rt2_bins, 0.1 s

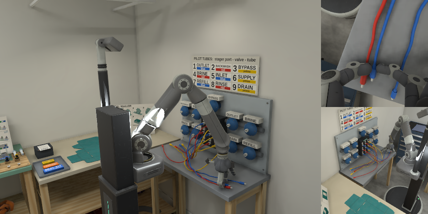R 456 -254 7, 5 -2 -100, 90 43 3, 8, tips 0 -18 156, 30 124 156, 0 14 160, -30 125 157. Base. Camera -611 -1155 810, 56 80 -23, 81 -58 -4

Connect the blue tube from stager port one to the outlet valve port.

0 128 128 128 128 128 128 243 128 128 128 128 128 128 128 128 128 128 128 128 128 128 128
